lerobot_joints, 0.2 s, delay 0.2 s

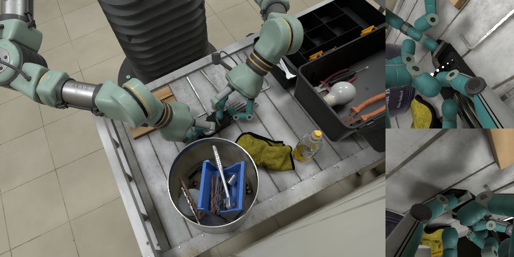R joints 67 29 -76 81 -117 79 89, 570 -75 15, 7 44 -89, -42 82 38, 11, tips 0 3 145, 16 9 109, -16 10 108. L joints 41 16 -34 84 -137 92 169, 557 -7 28, 11 -74 -66, -93 16 -34, 17, tips 0 -12 139, 16 -10 108, -16 -10 108. Torso joints 206. Base. Camera 858 -149 643, -43 9 -90, 44 89 -12
{"right_j1.pos": 67.3, "right_j2.pos": 29.5, "right_j3.pos": -75.8, "right_j4.pos": 81.0, "right_j5.pos": -117.2, "right_j6.pos": 79.2, "right_j7.pos": 89.3, "right_grip.pos": 8, "right_thumb_x.pos": 0.0, "right_thumb_y.pos": 2.8, "right_thumb_z.pos": 145.5, "right_index_x.pos": 16.4, "right_index_y.pos": 9.2, "right_index_z.pos": 108.7, "right_middle_x.pos": -16.1, "right_middle_y.pos": 9.5, "right_middle_z.pos": 108.4, "left_j1.pos": 41.2, "left_j2.pos": 15.5, "left_j3.pos": -33.8, "left_j4.pos": 83.7, "left_j5.pos": -136.7, "left_j6.pos": 91.7, "left_j7.pos": 169.5, "left_grip.pos": 12, "left_thumb_x.pos": 0.0, "left_thumb_y.pos": -11.5, "left_thumb_z.pos": 139.4, "left_index_x.pos": 16.4, "left_index_y.pos": -9.6, "left_index_z.pos": 108.5, "left_middle_x.pos": -16.5, "left_middle_y.pos": -9.6, "left_middle_z.pos": 108.2, "t1.pos": 206.4, "forward.pos": 0.0, "left.pos": 0.0, "turn_left.pos": 0.0}

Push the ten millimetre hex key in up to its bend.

{"right_j1.pos": 67.2, "right_j2.pos": 29.5, "right_j3.pos": -75.7, "right_j4.pos": 80.9, "right_j5.pos": -117.0, "right_j6.pos": 79.2, "right_j7.pos": 89.2, "right_grip.pos": 7, "right_thumb_x.pos": 0.0, "right_thumb_y.pos": 1.5, "right_thumb_z.pos": 145.4, "right_index_x.pos": 16.5, "right_index_y.pos": 9.3, "right_index_z.pos": 108.7, "right_middle_x.pos": -16.1, "right_middle_y.pos": 9.6, "right_middle_z.pos": 108.4, "left_j1.pos": 41.2, "left_j2.pos": 15.4, "left_j3.pos": -34.3, "left_j4.pos": 83.0, "left_j5.pos": -137.0, "left_j6.pos": 92.2, "left_j7.pos": 169.7, "left_grip.pos": 14, "left_thumb_x.pos": 0.0, "left_thumb_y.pos": 16.9, "left_thumb_z.pos": 153.8, "left_index_x.pos": 16.5, "left_index_y.pos": -10.3, "left_index_z.pos": 108.3, "left_middle_x.pos": -16.4, "left_middle_y.pos": -9.6, "left_middle_z.pos": 107.8, "t1.pos": 206.1, "forward.pos": 0.0, "left.pos": 0.0, "turn_left.pos": 0.0}
